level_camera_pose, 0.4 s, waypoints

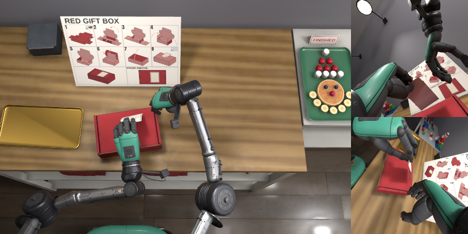R -22 1158 396, 20 98 -4, -94 21 26, 50, tips 15 14 124, 21 79 125, 4 79 125, -13 80 121, -27 82 109. L -144 1120 346, -13 50 85, 8 86 -50, 0, tips 15 -44 122, 22 -53 125, 4 -52 125, -12 -44 120, -27 -50 109. Base. Camera 2164, 0 95 31, 100 0 0
R495789349520598496406521526050t500500500i500500500m500500500r500500500l500500500 L464780337487550585508586450000t500500500i500500500m500500500r500500500l500500500 B500500500

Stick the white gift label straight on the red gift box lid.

R495789349520598496406520526051m500501501 L464780336487550585508586450000t503473486i498523487m501515490l500499500
